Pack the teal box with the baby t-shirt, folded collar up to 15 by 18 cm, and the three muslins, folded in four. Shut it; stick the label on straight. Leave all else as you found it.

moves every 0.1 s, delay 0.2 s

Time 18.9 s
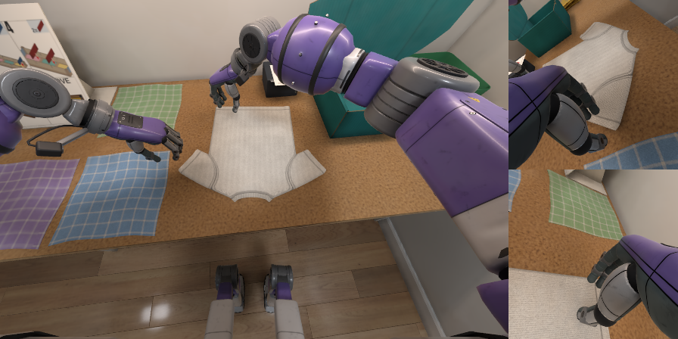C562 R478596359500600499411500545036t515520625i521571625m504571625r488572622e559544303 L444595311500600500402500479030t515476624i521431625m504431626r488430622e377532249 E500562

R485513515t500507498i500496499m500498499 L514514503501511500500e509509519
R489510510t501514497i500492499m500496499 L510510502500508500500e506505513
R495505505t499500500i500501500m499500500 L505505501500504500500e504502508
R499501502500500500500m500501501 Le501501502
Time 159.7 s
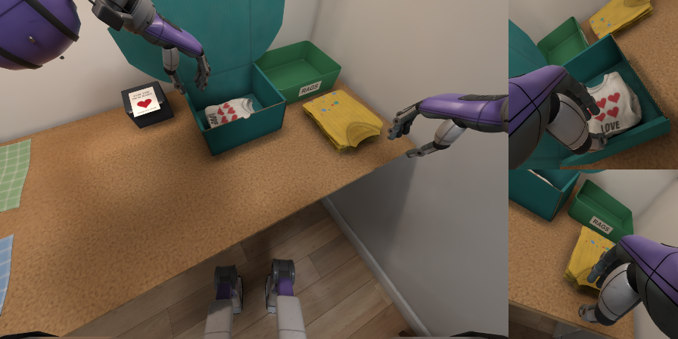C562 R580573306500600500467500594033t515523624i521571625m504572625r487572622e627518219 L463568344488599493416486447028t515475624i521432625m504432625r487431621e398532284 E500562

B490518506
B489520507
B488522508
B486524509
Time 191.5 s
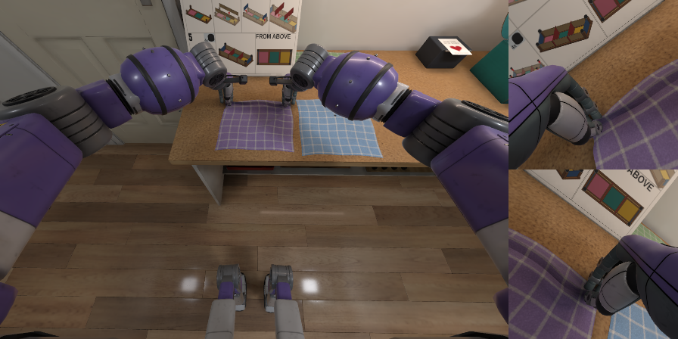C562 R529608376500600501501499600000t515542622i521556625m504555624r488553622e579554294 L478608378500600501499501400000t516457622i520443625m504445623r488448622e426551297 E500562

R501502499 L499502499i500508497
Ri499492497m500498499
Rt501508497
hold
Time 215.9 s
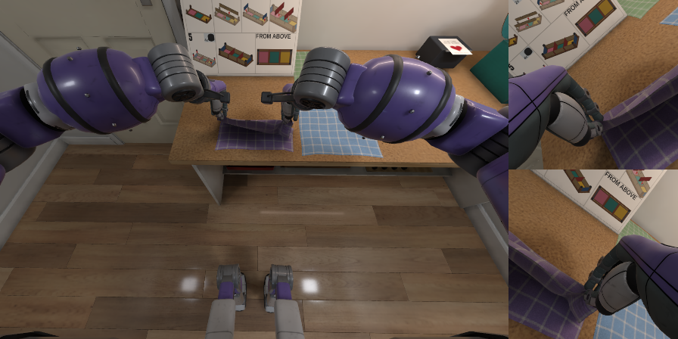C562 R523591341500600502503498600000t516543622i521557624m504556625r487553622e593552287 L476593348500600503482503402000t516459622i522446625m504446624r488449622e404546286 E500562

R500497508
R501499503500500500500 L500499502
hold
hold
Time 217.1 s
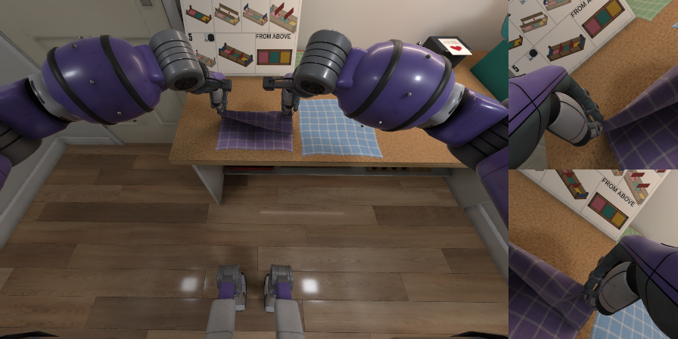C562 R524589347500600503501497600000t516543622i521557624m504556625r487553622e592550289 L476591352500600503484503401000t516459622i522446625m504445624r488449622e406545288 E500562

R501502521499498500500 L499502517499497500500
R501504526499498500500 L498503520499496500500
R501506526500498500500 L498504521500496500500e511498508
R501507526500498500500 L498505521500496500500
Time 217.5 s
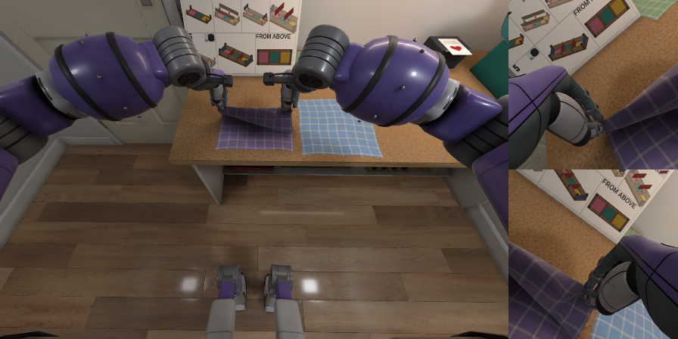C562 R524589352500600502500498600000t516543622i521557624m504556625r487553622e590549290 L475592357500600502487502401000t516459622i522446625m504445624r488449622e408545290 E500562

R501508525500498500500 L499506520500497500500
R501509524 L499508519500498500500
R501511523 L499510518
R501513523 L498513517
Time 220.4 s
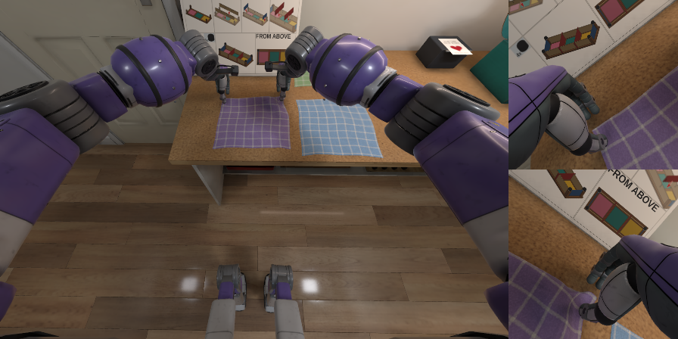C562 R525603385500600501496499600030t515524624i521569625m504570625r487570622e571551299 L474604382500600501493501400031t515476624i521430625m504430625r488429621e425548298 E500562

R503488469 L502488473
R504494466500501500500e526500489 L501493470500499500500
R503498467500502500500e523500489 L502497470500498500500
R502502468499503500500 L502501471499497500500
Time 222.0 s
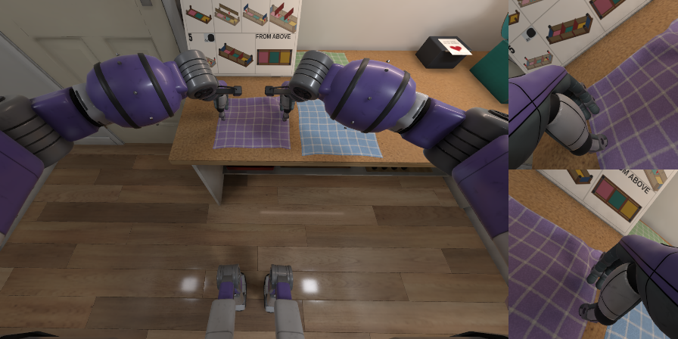C562 R525605360500600501501499600030t515524624i521569625m504570625r487570622e587555290 L475604361500600501499501400031t515476624i521430625m504430625r488429621e413550291 E500562

R500508500 L500508500
R500506501 L500506500
L500503500
hold
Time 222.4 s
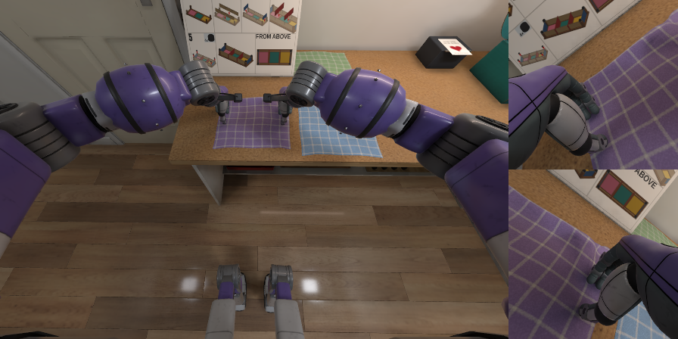C562 R525608360500600501501499600031t515523624i521569625m504570625r487570622e586557290 L475608361500600502499502400031t514477624i521430625m504430625r488429621e414552291 E500562

hold
Rt501503500r500496500 Lt501498500i500501500r500505500
Rt501508499i500497500m500498500r500495500 Lt501492498i500504499m500502499r500506500
Rt502514497i500494499m500496499 Lt502487497i500507498m500504499
Rt502515497i500493499 Lt502486497i500507499
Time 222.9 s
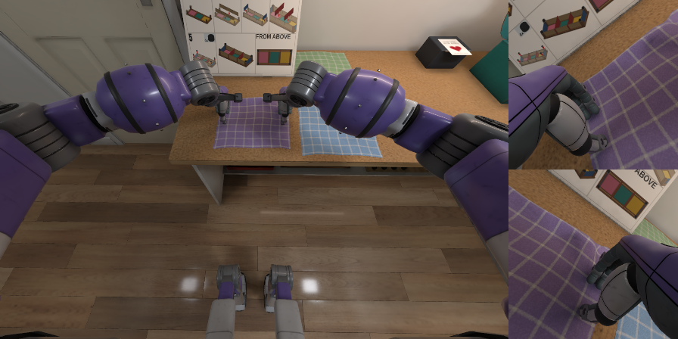C562 R525608360500600501501499600031t514524624i521569625m504570625r487568622e586557290 L475608361500600502499502400031t514476624i521431625m504430625r488432621e414552291 E500562

Ri500495499m500496499r500498500 Lt501490498
Rt500501500i500498500r500497500 Lt499509502i500495501m500499501r500496500
Rt499498501r500497500 Lt499510503i500496501m500499501r500497500
Rt499495502i500500501m500500501r500499500 Li500496501
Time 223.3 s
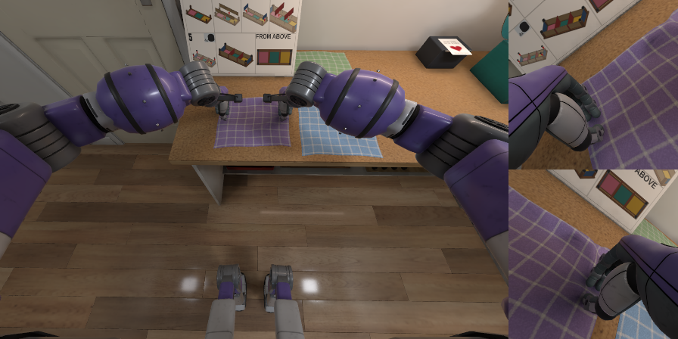C562 R525608360500600501501499600011t516538621i521563624m504565624r487564622e586557290 L475608361500600502499502400012t516463621i521437624m504434624r488435621e414552291 E500562

Rt499493502i500502501m500502501r500503500 Li500497501m500499501r500502500
Rt499492502i500503501r500505500 Lt500499500i500501500m500501500r500505500
Ri500502501m500501501r500503500 Lt500494499i500504499m500502500r500505500
Lt501490497i500507498m500503499
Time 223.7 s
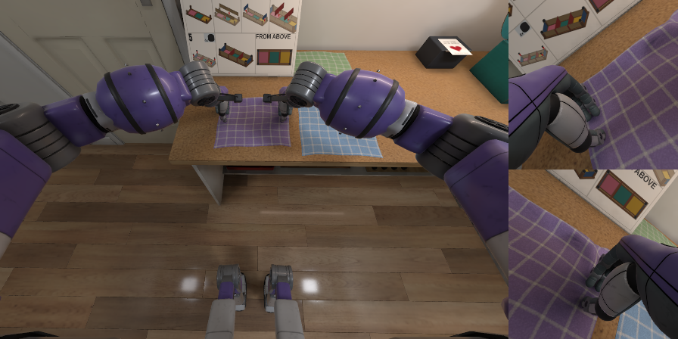C562 R525608360500600502501498600016t515533623i521563625m504565625r487564622e586557290 L475608361500600502499502400020t515469623i521434625m504433625r488434621e414553291 E500562

Rt500494501i500502500 Lt501490497m500503499
Rt500494501 Lt499508502i500497501m500500501r500497500
Rt500497501i500501500r500498500 Lt499510503i500496502m500501501r500498500
Rt500503500i500496500m500499500r500493500 L500501500499500500500t499506502m500499501r500502500
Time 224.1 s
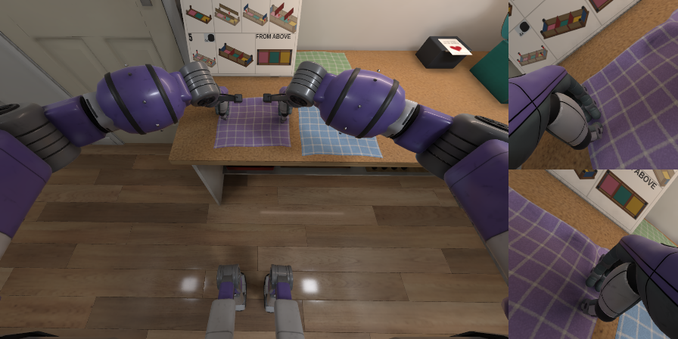C562 R525608360500600502501498600019t515530624i521565625m504565625r487566622e586557290 L475608361500600502499502400007t516460621i521440623m504435624r488438621e414553291 E500562

Rt501509498i500493498m500497499 Lt500496500i500502500m500501500
Rt501513497i500491498m500496499 Lt501489497i500505498m500502499r500503500
Rt501510497r500498500 Lm500503499r500502500
Rt500503499i500498500 Lt500496499i500503500m500502500
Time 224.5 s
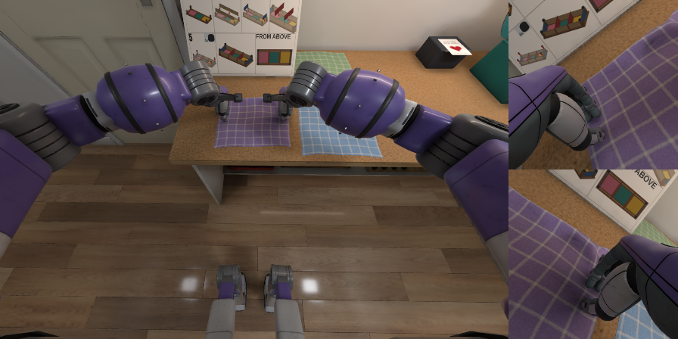C562 R525608360500600501501499600012t515534623i521560624m504564625r487560622e586557290 L475608361500600502499502400014t515465623i521437625m504435625r488439621e414552291 E500562

Rt500498501r500498500 Lt499510503i500496502m500500501r500498500
Rt500497501i500501500 Lt499508503i500495502m500498501r500500501
Rt500497501 Lt499508502i500497501m500501501r500498500
Rt499497501i500502501r500499500 Lt500506501i500497501
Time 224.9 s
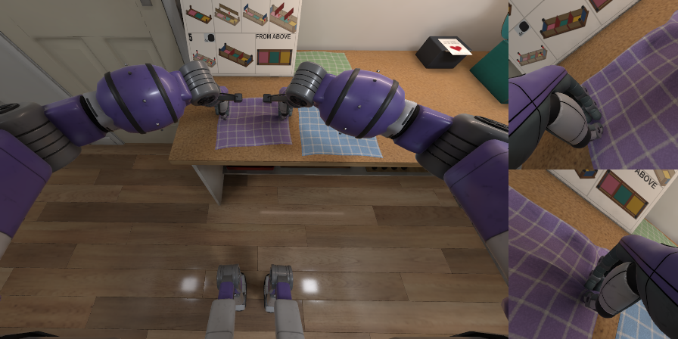C562 R525609360500600502501498600004t516540622i521557624m504562624r487558622e586557290 L475608361500600501499501400009t515463623i521440624m504437624r488439621e414552291 E500562

Rt500499501i500501501 Lt500504501i500499501r500500499
Rt500504499i500498500m500498500 Lt500499500m500499500r500504500
Rt500507498i500496499m500497500r500499500 Lt501493498i500503499m500501499
Rt500506498 Lt501487497i500506498m500503499
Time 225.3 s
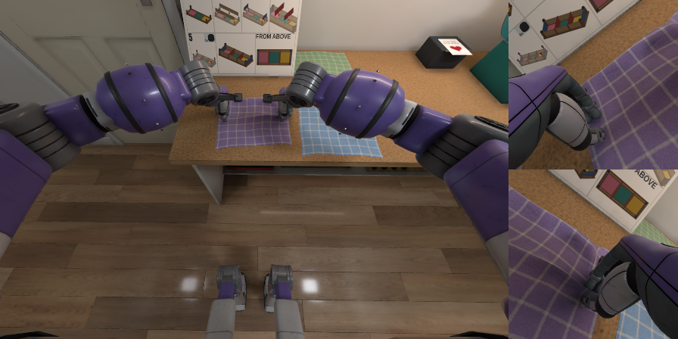C562 R525608360500600502501498600006t516538623i521558624m504562624r487557622e586557290 L475608361500600501499501400014t515467624i521439625m504437625r488438621e414552291 E500562

Rt500501500i500498500r500499500 Lt501488497
Rt500498500i500499500r500499500
Rt500500501r500499500 Lt499510503i500497502m500500501r500498500
Rt500503499i499497499m500498500r500499500 Lt499508503i500496501m500499501r500501500
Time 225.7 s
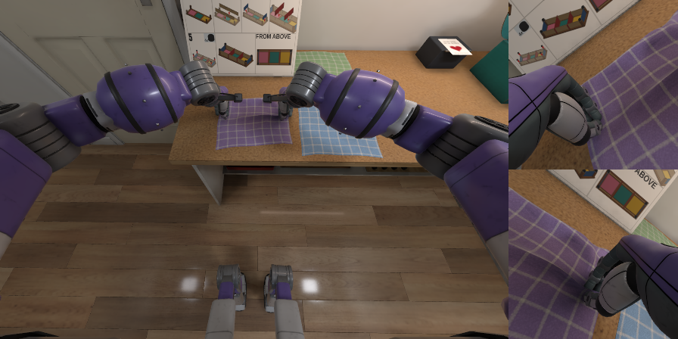C562 R525608360500600502501498600002t516541622i521556624m504560624r487556622e586557290 L475608361500600501499501400000t516455621i521443624m504439624r488442622e414552291 E500562

Lt500501500i500499500m500501500r500502500
Rr500499500 Lt500505501i500498501m500502501r500499500
Rt500501500i500499500m500499500 Lt500506501
Rt500499500 Lt500501501i500498501m500499501r500501500
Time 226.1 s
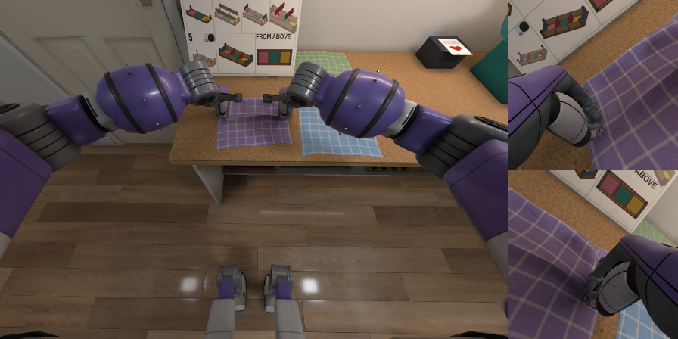C562 R525608360500600502501498600001t515541622i520555624m504559624r487555622e586557290 L475608361500600501499501400005t515460623i521442624m504439625r488443622e414552291 E500562

Ri501500500 Lt500493498i500501499m500500499
Rt500498501m500500501 Lt501491498i500503499m500501499
Rt500498501i500501500 Lt500494498i500502499
Rt500499501 Lt499507502i500498501m500501501r500497500
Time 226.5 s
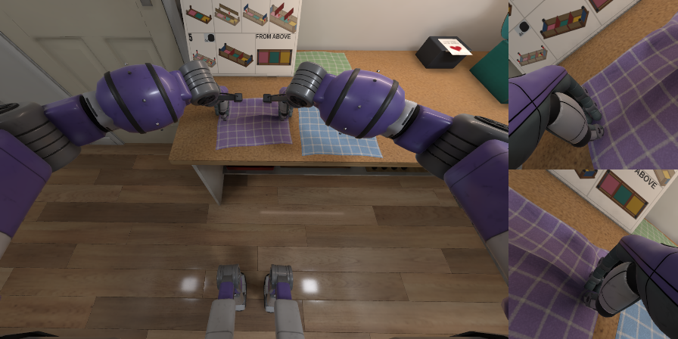C562 R525608360500600502501498600002t515540622i521555624m504558624r487554622e586557290 L475608361500600501499501400004t515460623i521442625m504439625r488443622e414552291 E500562

Rt500499501r500499500
Rt500498501
Rt500503499i500498500m500499500 L500500499t500504501i501498501m500501501
Rt501508497i500495499m500498499 L500496499t500504501i501498501r500499500
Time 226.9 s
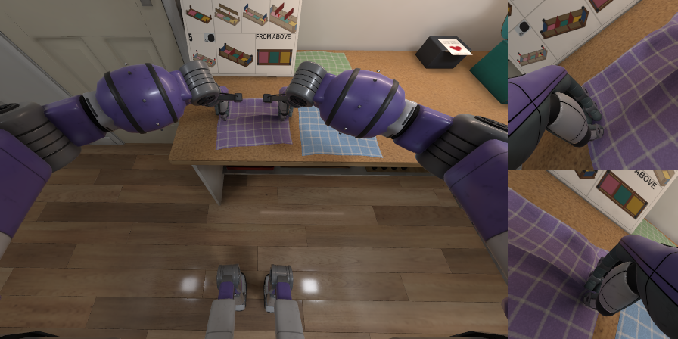C562 R525608360500600502501498600002t515540623i521556624m504558625r487554622e586557290 L475608361500600502499502400007t515463624i521442625m504440625r488441622e414552291 E500562

Rt501509497i500494498m500497499 L500493500t500506501i500496501m500498501r500497500
Rt501509497r500499500 L500490501t500501500i499500500m500500499r500501500
L500492500t500504499i500496499m500495499r500495500
Ri499494498 Lr500496500
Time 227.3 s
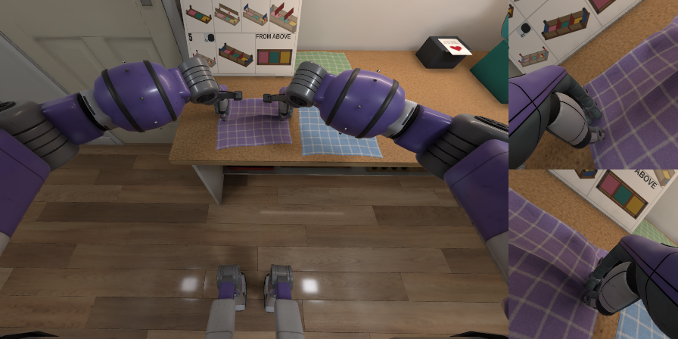C562 R525608360500600501501499600000t515541623i521555624m504557624r487553622e586557290 L475606361500600501499501400014t515468625i521438626m504440626r488439622e414552291 E500562

Rm500497499 Lt500503500
hold
Ri500494498 Lt501504500i500497500m500496500r500496500
Lr500497500
Rt501509497 Lt500503500
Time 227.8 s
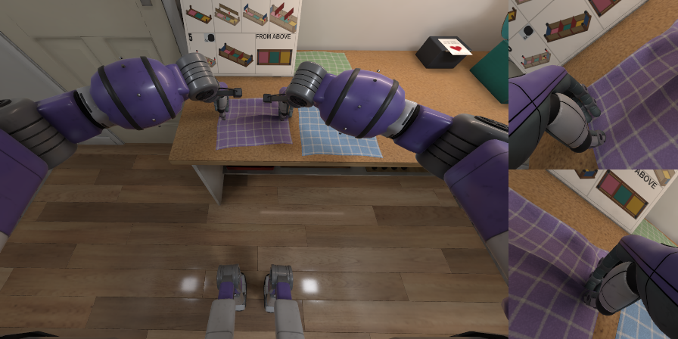C562 R525608360500600501501499600000t515541623i520555624m504557624r487552622e586557290 L475605361500600501499501400020t514471624i521435625m504436625r488435622e413551291 E500562

Li500499500r500499500
R500500499 Lt500503500i500496500m500497500r500497500
R500498499 Lt500501500i500499500m500499500r500499500
R500495500e502495502 Lt500505500i500495500m500495500r500495500
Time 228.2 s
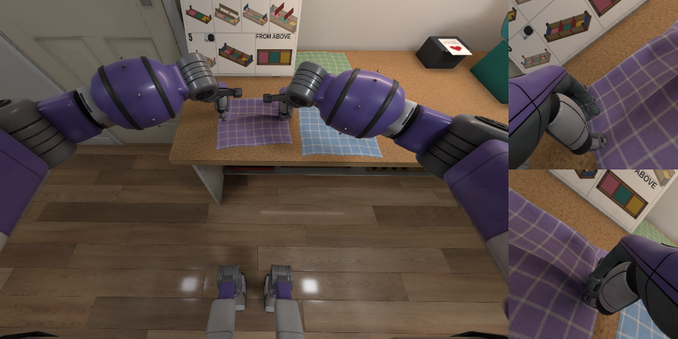C562 R525608360500600501501499600000t515541623i521555625m504557624r487552622e586557290 L475605361500600501499501400027t515474624i521432625m504432625r488432622e413551291 E500562

R501493500i500493498m500497499r500499500e502494502 Lt500501500i500499500m500499500r500499500
R500493500e501495501 Lt500506500i500494500m500494500r500494500
R500494500t501510497 Lt500502500i500498500m500498500r500498500
Rt501510496m500497499 Lt500506500i500494500m500494500r500494500
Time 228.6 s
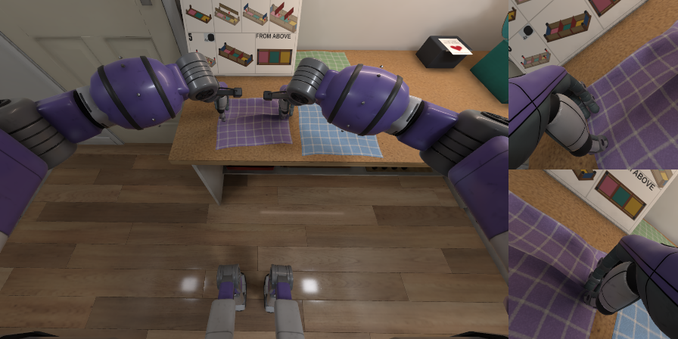C562 R525606360500600501501499600000t515541623i521555625m504557624r487552622e586556290 L475605361500600501499501400034t515478624i521428625m504428625r488428622e413551291 E500562

R500499500t501511496 Lt500506500i500495500m500495500r500495500
Rm500496499
hold
Ri499493497r500499500
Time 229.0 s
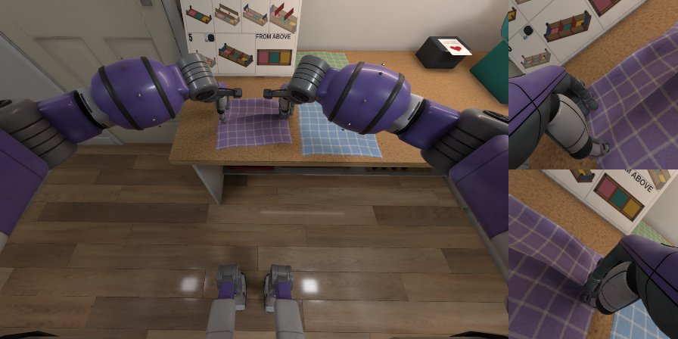C562 R525605360500600501501499600000t516541623i521554625m504557625r487552622e586555290 L475605361500600501499501400047t515484624i521422625m504422625r487421622e413551291 E500562

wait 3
L503504499
L506507497
R500500500 L505508497
L502506498
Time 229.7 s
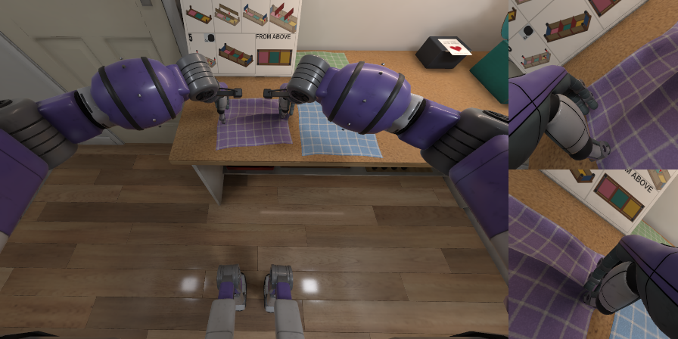C562 R525605360500600501501499600000t515541623i521555625m504556625r487551622e586555290 L475605361500600501499501400050t515486624i521421625m504421625r487421622e414551291 E500562

L500505500
L500505500
hold
hold
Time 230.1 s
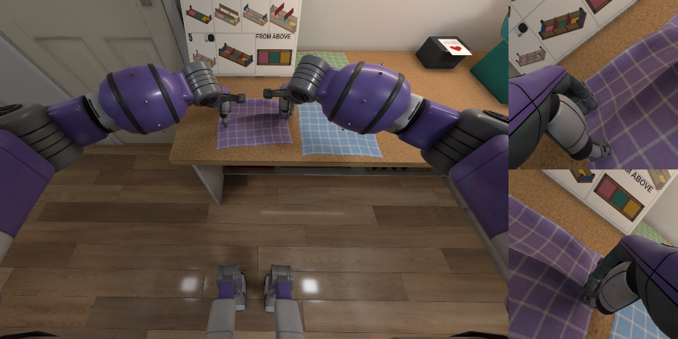C562 R525605360500600501501499600000t515541623i521555625m504556625r487551622e586555290 L477608360500600501499501400050t515486624i521421625m504421625r487421622e414553291 E500562

Lt501496500i500501500m500501500r500504500
Lt501491500i499504500m500502500r500506500
Lt501485498i499507499m500504499
Lt501485498i500507499
Lt501487498i500506499m500505499r500503500
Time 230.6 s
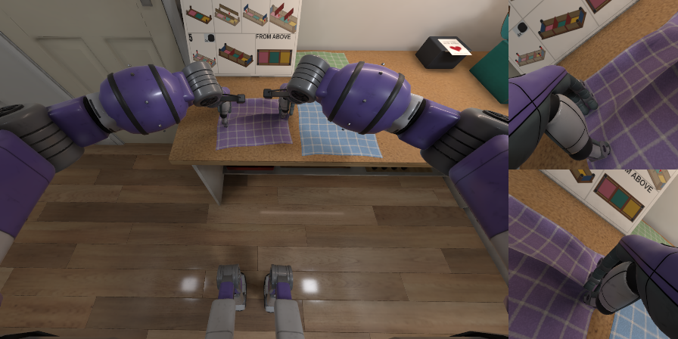C562 R525605360500600501501499600000t515541623i521555625m504556625r487551622e586555290 L477608360500600501499501400048t515485624i521422625m504421625r487424622e415553291 E500562

Lt501495499i500503500m500504500r500504500
Lt500500501r500504500
Lt500503501m500502501r500503500
Lt500504502i500500501r500502500
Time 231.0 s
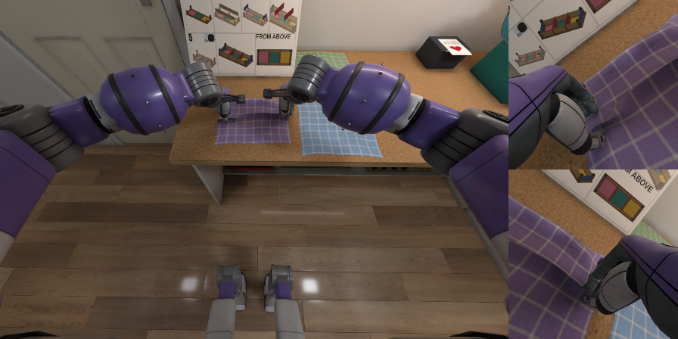C562 R525605360500600501501499600000t515541623i521555625m504556625r487551622e586555290 L477609360500600501499501400027t516470622i521429624m504426624r487428622e415553291 E500562

Lt500505501i500499501m500500501r500499500
Lt499507501i500497500m500499500r500496500
Lt499509501i500496500m500498500r500494500
Lt500508501i500496500r500495500
Lt500509501
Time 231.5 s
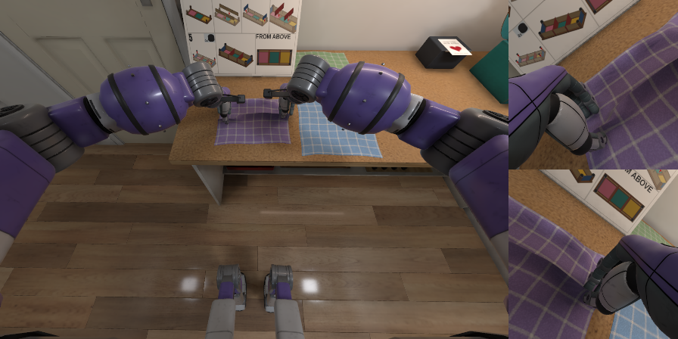C562 R525605360500600501501499600000t515541623i521555625m504556625r487551622e586555290 L477608360500600502499502400031t515474623i521428625m504427625r487429622e415553291 E500562

Li500501500m500500501r500501500
Lr500501500
Lt500503501m500502500r500503500
Lt500498500m500501500r500505500
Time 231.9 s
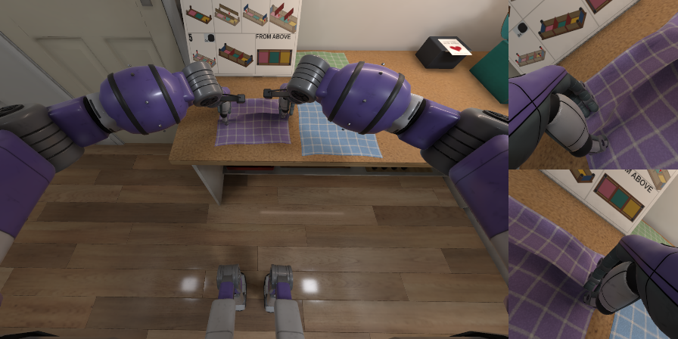C562 R525605360500600501501499600000t515541623i521555625m504556625r487551622e586555290 L477608360500600501499501400037t515478624i521426625m504426625r487426622e415553291 E500562

Lt500491499i500503500m500502499
Lt501486497i500506499m500503499
Lt501486497i500506499m500504499
Lt501489497i500505499m500504499r500502500
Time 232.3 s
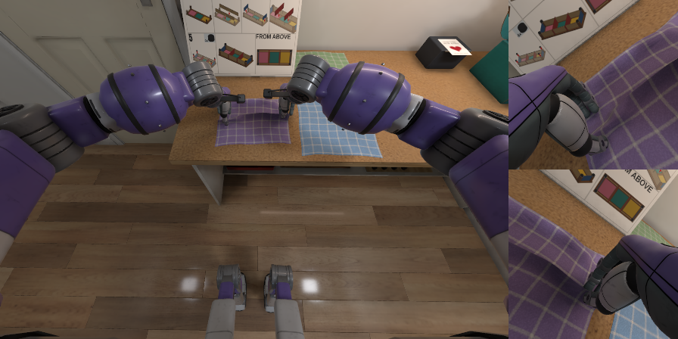C562 R525605360500600501501499600000t515541623i521555625m504556625r487551622e586555290 L477608360500600501499501400033t515476624i521429625m504427625r488430622e415553291 E500562

Lt500495499i500504500m500504500r500503500
Lr500503500
Lt500498500i500503499m500503500r500503500
Lt500498500i500504499m500503500r500503500
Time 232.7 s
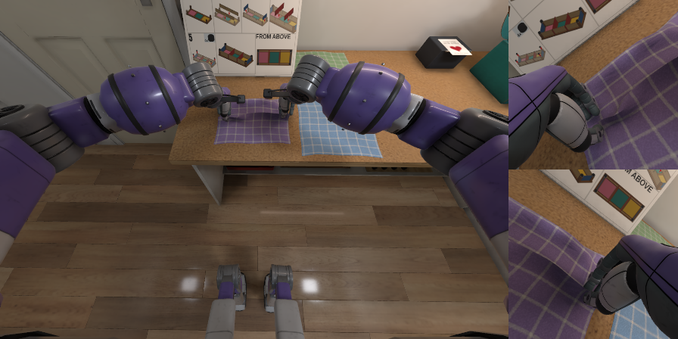C562 R525605360500600501501499600000t515541623i521555625m504556625r487551622e586555290 L477608360500600501499501400015t516463621i521434624m504432624r488433622e415553291 E500562

hold
Lt500500501i500501501
Lt500502501i500499501r500502500
Lt500504502
Lt499504502i500498501m500501501r500502500
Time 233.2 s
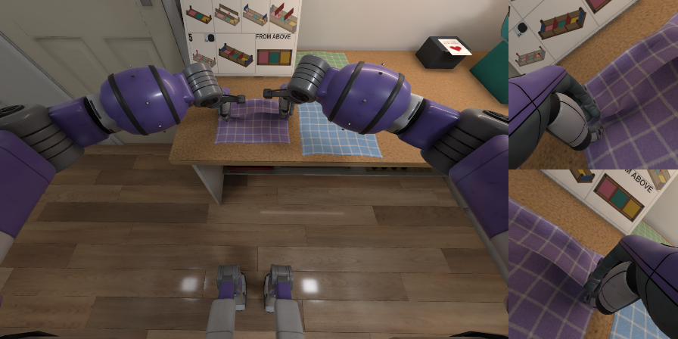C562 R525605360500600501501499600000t515541623i521555625m504556625r487551622e586555290 L477609360500600502499502400011t516462622i521438624m504434624r488436622e414553291 E500562

Lt499504502
Lr500502500
Lt500503500r500501500
Lt500504500r500499500
Lt500503501i500499500m500499500
Lt500496500i500501500m500501500r500501500
Lt501490498i500504499m500503499
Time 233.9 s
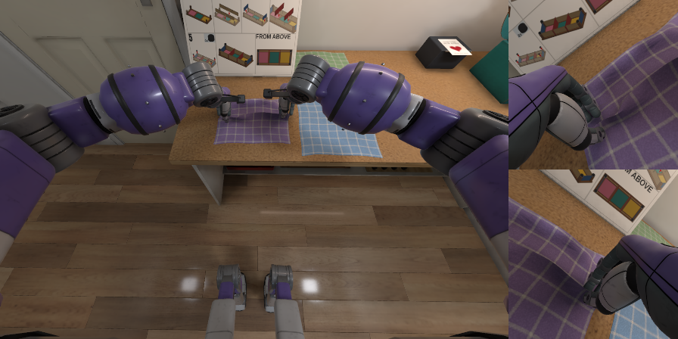C562 R525605360500600501501499600000t515541623i521555625m504556625r487551622e586555290 L477608360500600502499502400016t515467623i521436625m504435625r488439622e414553291 E500562

Lt501487496i500507498m500504499
hold
hold
Lt500496499m500502500
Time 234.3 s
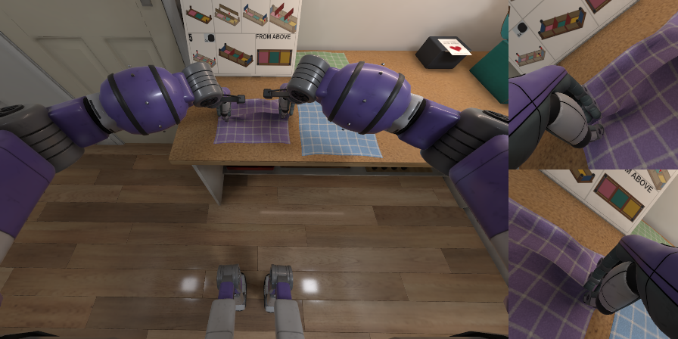C562 R525605360500600501501499600000t515541623i521555625m504556625r487551622e586555290 L477608360500600501499501400007t516460622i521439624m504437624r488440622e414553291 E500562

hold
Lt500496499i500503500m500503500r500501500
hold
Lt500495498
Li500504499m500503499r500502500
Lt500494498
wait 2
Lm500503499
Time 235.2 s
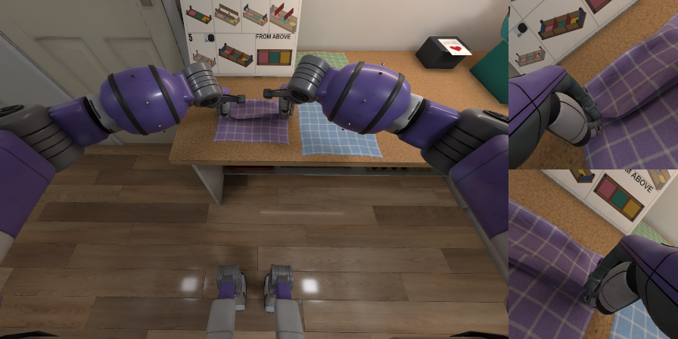C562 R525605360500600501501499600000t515541623i521555625m504556625r487551622e586555290 L477608360500600501499501400002t516457622i521442624m504438625r488442622e414553291 E500562

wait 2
R500494500 L500496500
R500488501 L499489500e498491503
R501482501 L499480501
R501478501 L499475501i500504499m501502500r500501500
R501477502 L500474502
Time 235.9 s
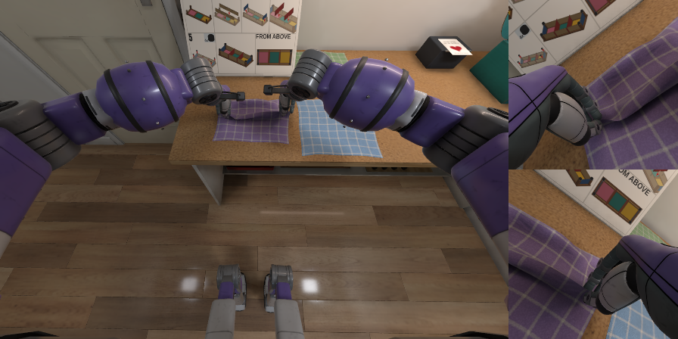C562 R525602360500600501501499600000t515541623i521555625m504556625r487551622e587554290 L477605360500600501499501400000t516456621i521442624m504440624r488442622e414552291 E500562

R501478503 L500475503
R501476505 L499473505t500494498
R500477505 L499474505i499505498
R500478505 L500475506r500501500
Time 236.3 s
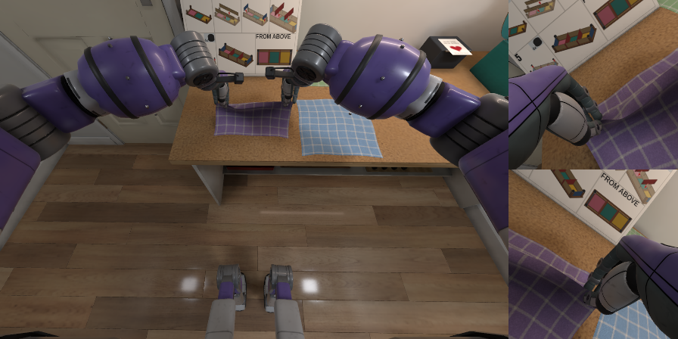C562 R525592361500600501501499600000t515541623i521555625m504556625r487551622e587550292 L477594361500600501499501400000t516456621i521442624m505441624r488443622e413547292 E500562

R500478506e499487505 L500475507m500502499
R500478508e498486506 L500475508e503485506
R500480508e496488506 L500477509e504485505
R500484507 L500482508
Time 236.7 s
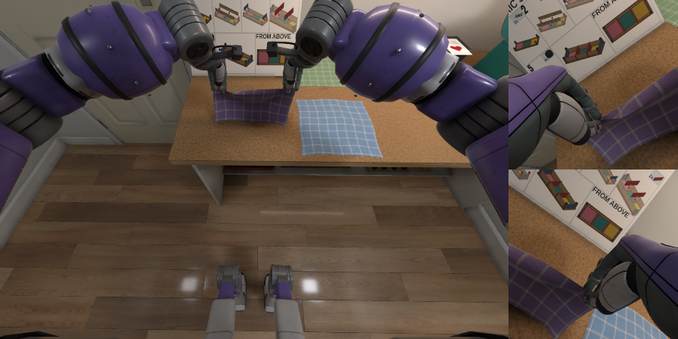C562 R525583364500600501501499600000t515541623i521555625m504556625r487551622e586546294 L476583364500600501499501400000t516456622i521442624m505441624r488444622e414542294 E500562

R500488506 L500487507
hold
R500498501 L500498501
hold
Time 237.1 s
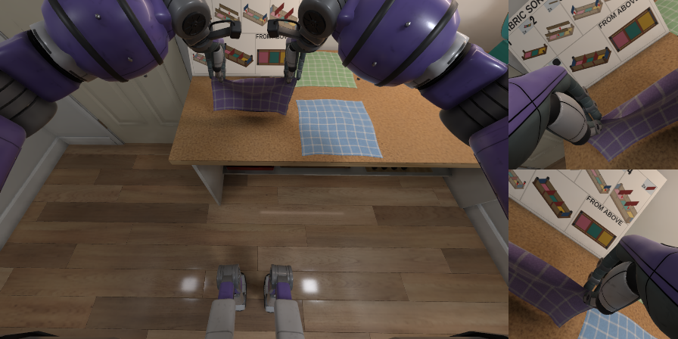C562 R525577366500600501501499600000t515541623i521555625m504556625r487551622e585542296 L476577367500600501499501400000t516456622i521442624m505441624r488444622e415538296 E500562

hold
hold
hold
hold
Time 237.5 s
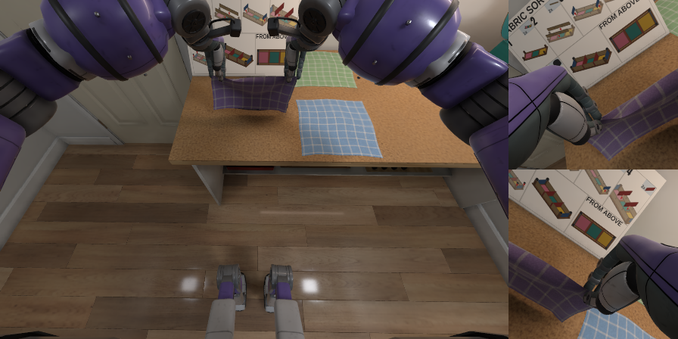C562 R525576366500600501501499600000t515541623i521555625m504556625r487551622e585542296 L476577367500600501499501400000t516456622i521442624m505441624r488444622e415537296 E500562

hold
hold
hold
hold
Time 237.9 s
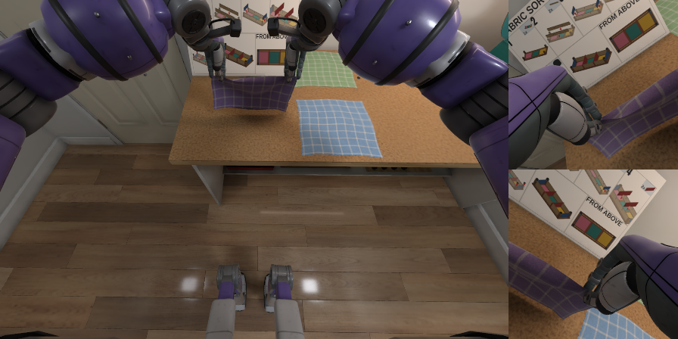C562 R525577366500600501501499600000t515541623i521555625m504556625r487551622e585542296 L476577367500600501499501400000t516456622i521442624m505441624r488444622e415537296 E500562

hold
hold
hold
hold
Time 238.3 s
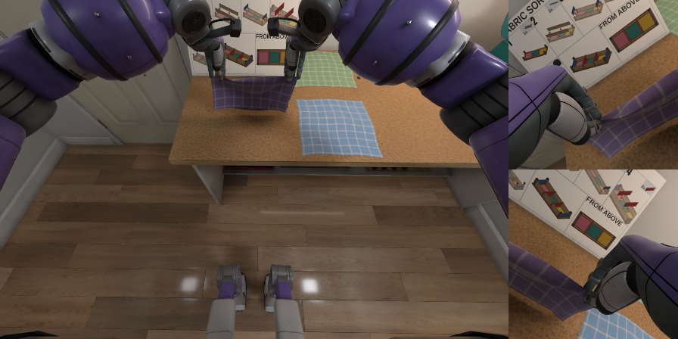C562 R525577366500600501501499600000t515541623i521555625m504556625r487551622e585542296 L476577367500600501499501400000t516456622i521442624m505441624r488444622e415537296 E500562

hold
hold
hold
R500505498502500500500 L500505497502500500500
R500511494503500500500 L500510494503500500500
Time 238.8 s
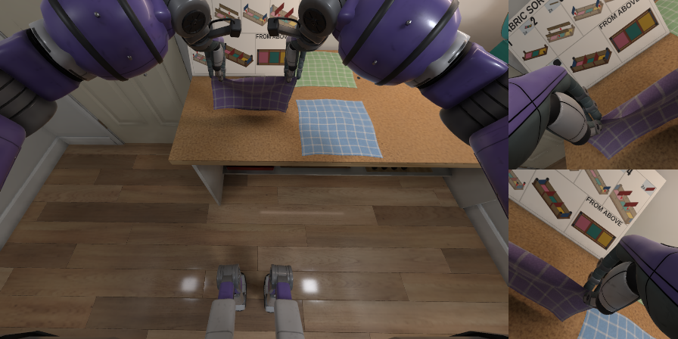C562 R525577366500600501501499600000t515541623i521555625m504556625r487551622e585542296 L476577367500600501499501400000t516456622i521442624m505441624r488444622e415537296 E500562

R501516489504500500500 L499516490505500500500
R501517487506500500500 L500517487506500500500
R501519485507500500500 L500518485507500500500
R500518485508500500500 L500518484508500500500
